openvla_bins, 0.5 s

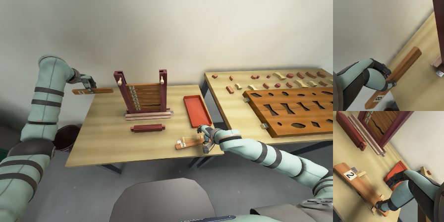R 185 136 583, -2 60 80, -22 -78 58, 49, tips 13 8 104, 18 70 105, 4 70 106. L -394 -109 590, -4 66 75, 4 75 -66, 7, tips 14 -33 104, 19 -53 104, 3 -52 104. Base. Camera 1345, 2 -60 -80

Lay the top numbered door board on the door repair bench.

128 128 128 128 128 128 153 128 128 128 128 128 128 128 128 128 108 176 205 129 126 130 0 128 128 128 128 128 128 128 128 128 128 128 128
